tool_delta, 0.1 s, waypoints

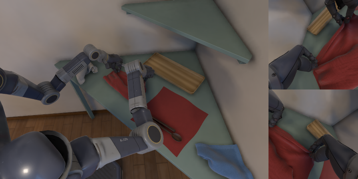R 19 733 602, 0 100 0, 49 0 87, 0, tips 15 36 125, 24 50 125, 5 50 125, -10 43 56, -22 42 51. L -137 760 710, 2 100 3, -80 4 -59, 0, tips 14 -35 125, 22 -47 124, 8 -49 126, -9 -40 58, -21 -41 52. Base. Camera 776, -4 81 59, 100 5 0

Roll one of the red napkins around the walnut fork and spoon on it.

R500500500500501499500t502523491i497491496m500491495r500500500l501498502 L499500500499500500500t503474489i498509496m497512493r500500499l500500500 B500500500
